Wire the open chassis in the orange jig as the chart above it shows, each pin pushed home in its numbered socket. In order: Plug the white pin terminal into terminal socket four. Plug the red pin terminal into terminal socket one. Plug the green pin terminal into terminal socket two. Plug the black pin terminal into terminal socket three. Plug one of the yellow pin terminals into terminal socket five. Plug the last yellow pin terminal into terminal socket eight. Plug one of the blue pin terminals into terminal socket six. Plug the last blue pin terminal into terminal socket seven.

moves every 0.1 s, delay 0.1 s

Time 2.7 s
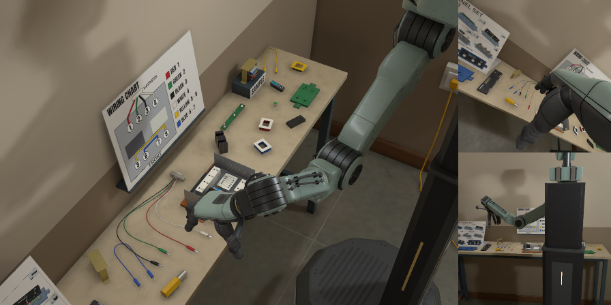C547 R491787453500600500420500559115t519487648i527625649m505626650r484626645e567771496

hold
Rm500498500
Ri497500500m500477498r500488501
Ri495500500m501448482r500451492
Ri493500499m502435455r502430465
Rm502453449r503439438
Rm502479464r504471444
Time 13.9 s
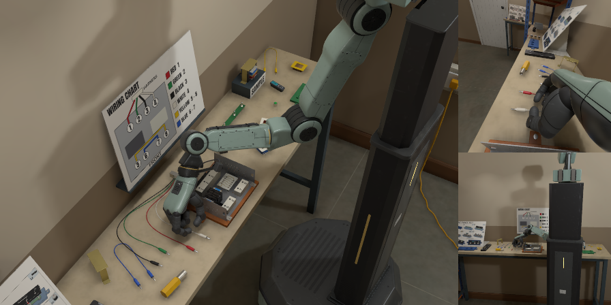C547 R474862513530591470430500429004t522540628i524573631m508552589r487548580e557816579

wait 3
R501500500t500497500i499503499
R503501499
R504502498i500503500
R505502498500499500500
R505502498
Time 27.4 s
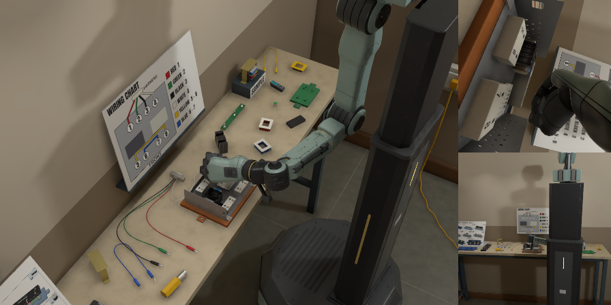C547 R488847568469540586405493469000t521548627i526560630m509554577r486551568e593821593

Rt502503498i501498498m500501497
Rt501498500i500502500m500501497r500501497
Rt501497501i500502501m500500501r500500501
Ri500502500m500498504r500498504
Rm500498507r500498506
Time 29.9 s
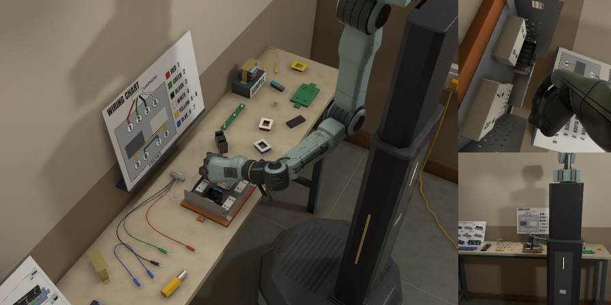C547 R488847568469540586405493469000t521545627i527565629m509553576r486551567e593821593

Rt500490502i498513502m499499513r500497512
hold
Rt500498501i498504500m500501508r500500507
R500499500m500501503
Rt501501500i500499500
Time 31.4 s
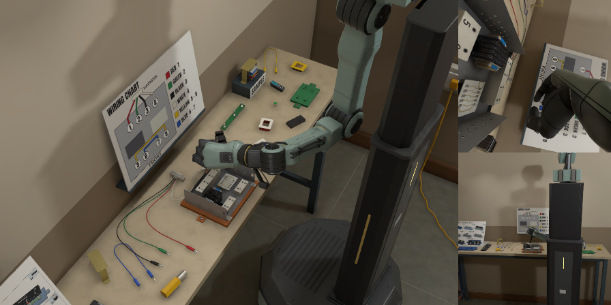C547 R483833570472549583404493472005t522539629i524574631m508553589r486548580e590822590

R486496513493501499500
R492498506
hold
R501500500500500501500
hold
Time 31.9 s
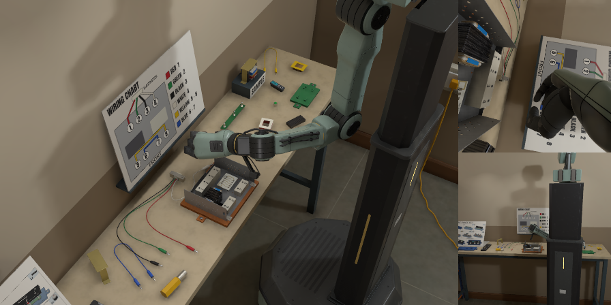C547 R479832574473554580404491473005t522539629i524574631m508553589r486548580e590822589

hold
hold
hold
R498501499498503500500i499501500
R497503498495507501500
R496503497493509502500
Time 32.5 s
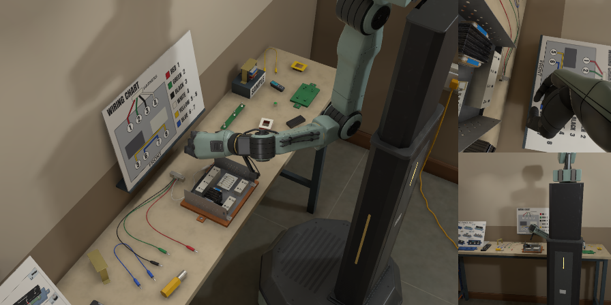C547 R479833573476557579403490479005t522539629i524574631m508553589r486548580e588822588

R496502497491511503500
R496502496490513503500
R496501495489514504500
R497500495489514504500
R498499495489513505500
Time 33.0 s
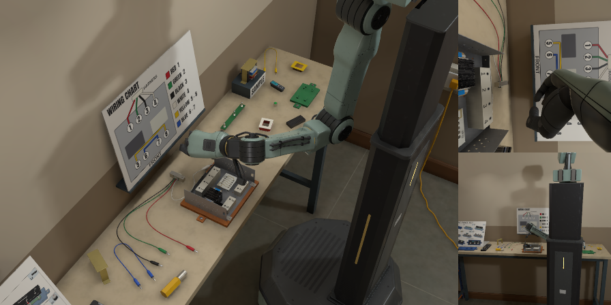C547 R477834571490570571402481505005t522540629i524575631m508553589r486548580e579821581

R499497494488513506500
R500497494488513506500
R501495494488512506500
R502494494487512506500
R504493494486511506500
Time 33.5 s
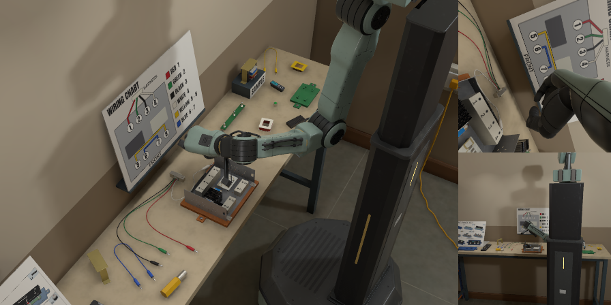C547 R478833567496583556408474531005t522540629i524575631m508553589r486548580e574820578

R506493494486509507500
R507492495485508507500
R508491496485508507500
R509492498485507506500
R509493499484507506500
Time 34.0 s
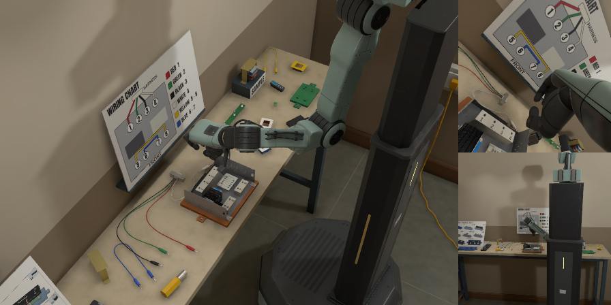C547 R481829563491595531419475553005t522540629i524575631m508553589r486548580e576820579

R508494500483507506500
R507496501484507505500
R505499503485509503500
R502503505485510502500
R499507507486512500500
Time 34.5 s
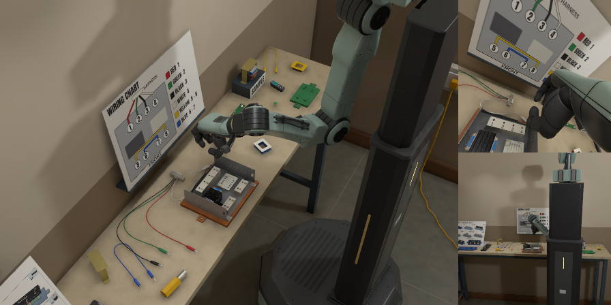C547 R485828562484599503431487571005t522540629i524575631m508553589r486548580e579821583

R496511509487513499500
R494514511488514498500
R493516512490515497500
R492518513491516496500
R492520514492516495500
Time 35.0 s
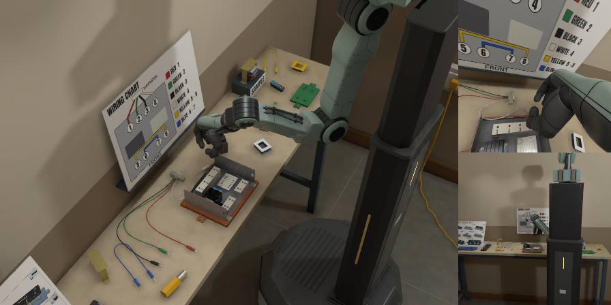C547 R482835567485598484452507588005t522540629i524575631m508553589r486548580e576821583

R492521515492516495500
R493521516493516496500
R494523517494516495500
R495524516494515495500
R498524513495514495500
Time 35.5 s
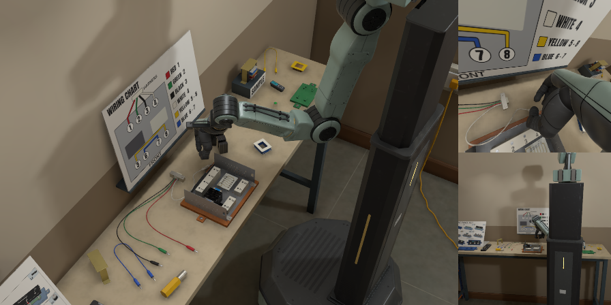C547 R478848575487596474482524595005t522540629i524575631m508553589r486548580e571820584

R500524510497512496500
R502522506498508497500
R504519502499505498500
R504511501
hold
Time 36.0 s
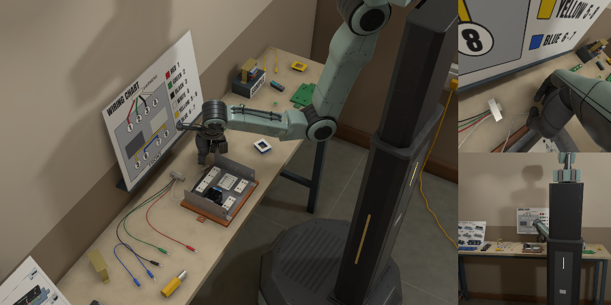C547 R479859579489595471501530596005t522540629i524575631m508553589r486548580e570820585

hold
R500500499
hold
Rr501500500
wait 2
R501501499r500499500
R501503498501501500500
R502505497
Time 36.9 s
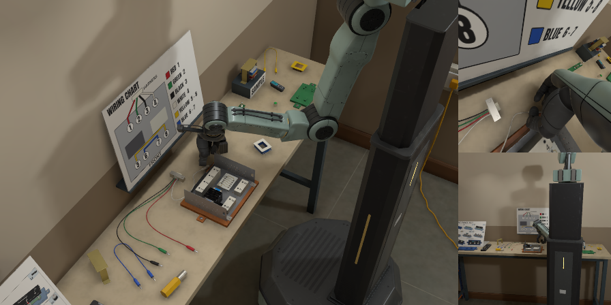C547 R479860579489595471500529596005t522540629i524575631m508553589r487549580e571820585

R502506497502500501500
R503506496
R503506495502501501500
R502505495502501501500
R501505496
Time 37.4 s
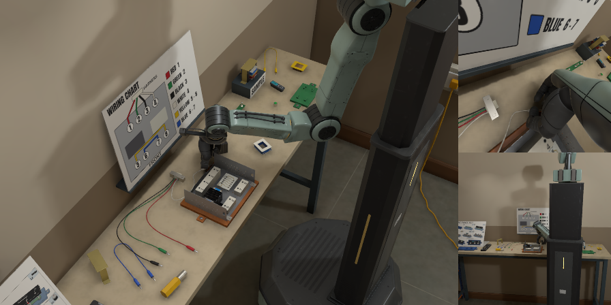C547 R481863579488595473500528596005t522540629i524575631m508553589r487549579e573820585

R499500499500500500500r499498501
R498498499
R498499498501501500500
hold
Rr501499500
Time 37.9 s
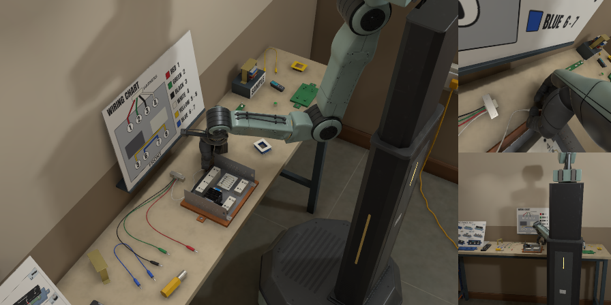C547 R481863579487595472499528596005t522540629i524575631m508553589r486548580e574820585

hold
R498499497502501500500t500501500i500498500
Rt500504500i501495500r501500500
hold
R498500497t500504500i501495499r500499500
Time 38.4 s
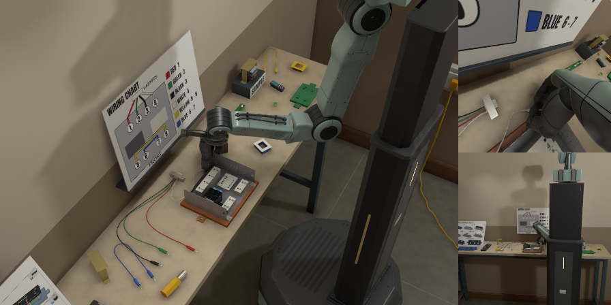C547 R481863579487595473500527596001t522542629i524572631m508553589r487549580e574820585

Rt500503500i500495500
Rt500503500r500499500
Rt500503500i500496500
Rt500503500i501497500
Rt500504500
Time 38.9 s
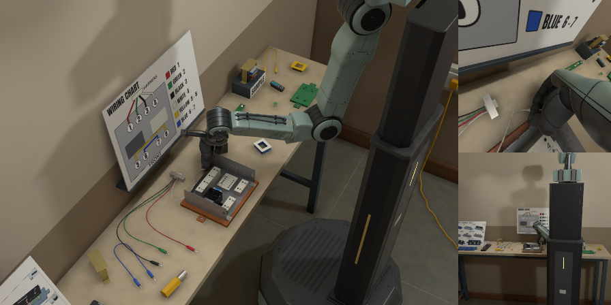C547 R481863579487595473500527596000t522546629i525566631m508553589r486550580e574820585

R498501497t500499500i500500499
Rt500502499i500497498m500500499r500499499
R499501497t501504497i501495497m500500496r500500497
Rt501506497i501494497
Rt500503499i500497499m500500496r500500497
Rt500501500i500499500m500500496r500500497
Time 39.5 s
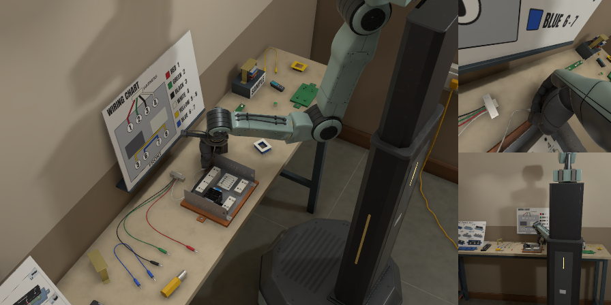C547 R481863578487595473500527596000t522548628i525563630m508553585r486551578e574820585

Rm500500496r500500497
hold
R500500499500500500500i500499499
hold
Rt500501499m500500501r500498498
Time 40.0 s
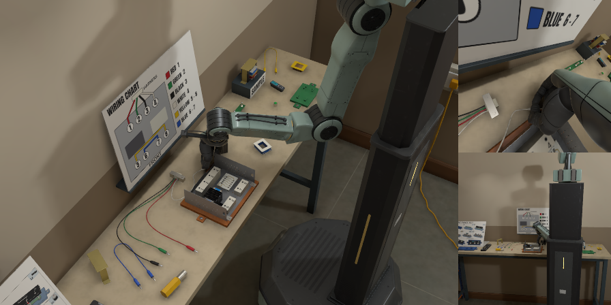C547 R481864578487595472499528596000t522548628i525564631m508553581r486552576e574820585

R499499499
R500500500500500500500
hold
Rr501499498
hold
hold
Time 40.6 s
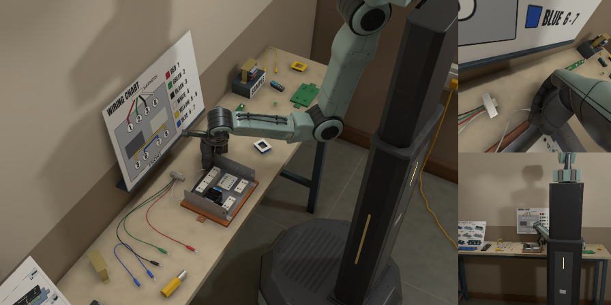C547 R481864579487595472499528596000t522548628i525564630m508553582r487551574e575821585

Rt500499500i500501500m500500501r500499500
Rt500494500i499507500m500500503r500499502
Rt500490500i498512500r500500502
Rt500490500i498512500m500500503r500500503
Rm500500503r500500503
Rr500499504
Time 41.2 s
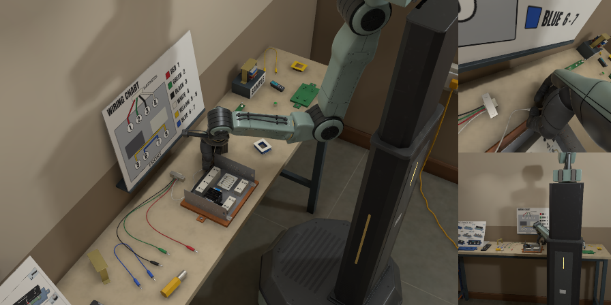C547 R481863579487595472499528596008t522537628i523577630m508553586r486550577e575820585

Rm500500503r500499504
Rr500498504
Rm500500502r500498503
Rr500498502
R498498499501501500500
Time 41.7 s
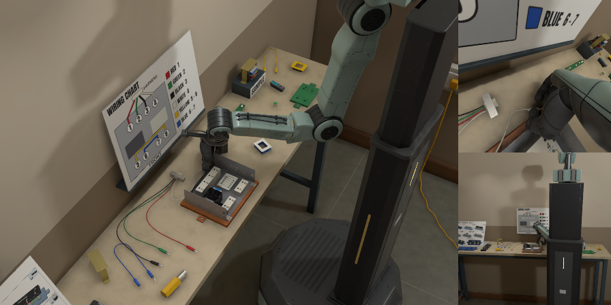C547 R481863579487595472499528596010t522536628i523578630m508553589r486549581e575820585

R496495498502501500500
R495493497r500498500
R494493498502500499500
R494493498r501498499
R495494498r501498498
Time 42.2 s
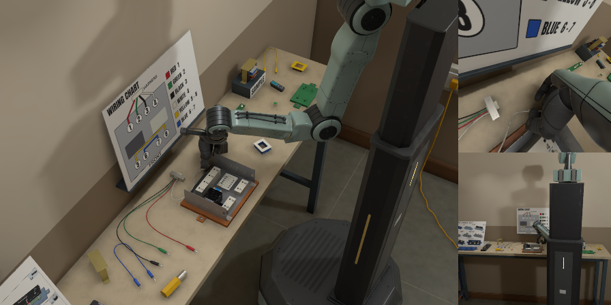C547 R480861579487596474499526596010t522536628i523578630m508553590r486549583e573820585

R495495498r501498497
Rr501498497
Rr501498497
Rr501498497
hold
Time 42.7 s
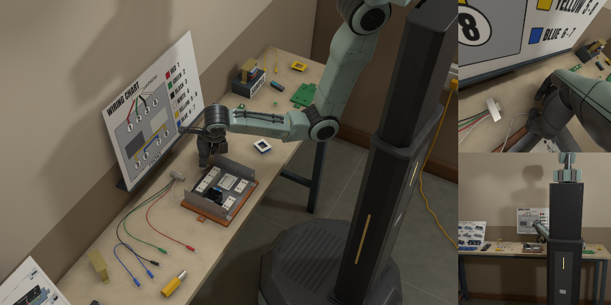C547 R479860579487596474499526596010t522536628i523578630m508553590r487548581e571820584

R502500498500502496500r500499498
R505500500498504493500t500502499i500498499m500500499r499500498
R506502499498504493500t501504499i501496499m500500496r499500496
R505505498t501505498i501495498
R504505497t501504499m500500496r500500497
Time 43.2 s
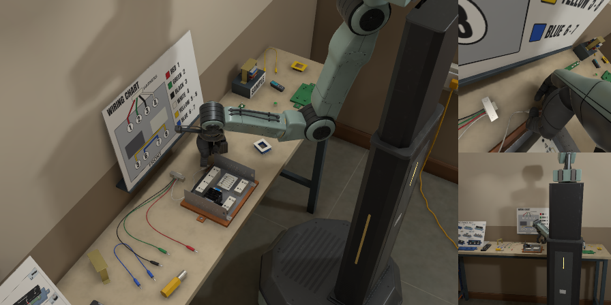C547 R481861579494595471504529595005t522539627i524574629m508553586r486549577e569819584

Rt500503499i500497499m500500496r500500497
Rt500502500m500500496r500500497
R499501499t500502500m500500496r500500497
Rt499496502i499503502m500500503r501498504
R500501500500500500500r501498506
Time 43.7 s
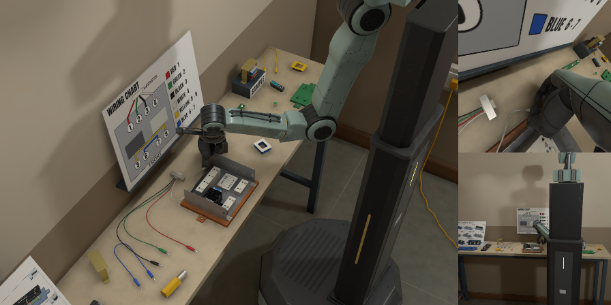C547 R482862579494595471504529596001t523542627i524572629m508553582r486550575e570820584

R500503501499499500500m500500507
R501505501m500499504r500500504
R502505500m500500503r499500500
R502504499m500500502r500500499
Rr500500498
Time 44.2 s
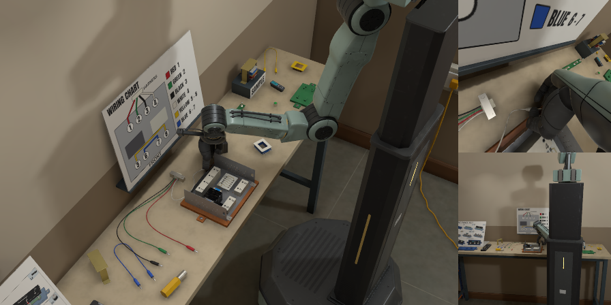C547 R482864579494595470503530595006t522538628i524575630m508552589r487548581e571820585

hold
hold
hold
R501501500500500501500
R502503500
R503504499
